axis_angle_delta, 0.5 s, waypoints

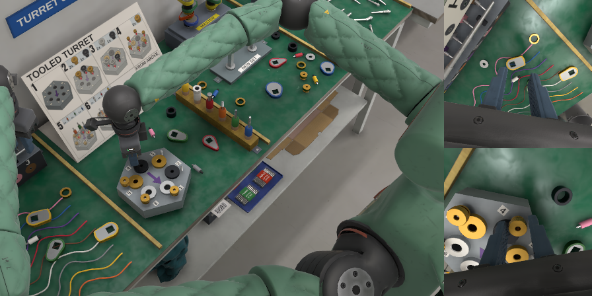R 689 291 81, 0 0 -100, 88 -48 0, 29. L 785 513 232, 0 0 -100, -82 -57 0, 29. Base. Camera -23 643 1198, 42 -40 -82, -67 -74 2

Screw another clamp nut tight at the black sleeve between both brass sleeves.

right position: -0.1 0.0 0.1; rotation: -0.01 0.01 1.00 11.2; gripper: 0.0
left position: 0.0 0.0 0.0
base: 0.0 0.0 0.0
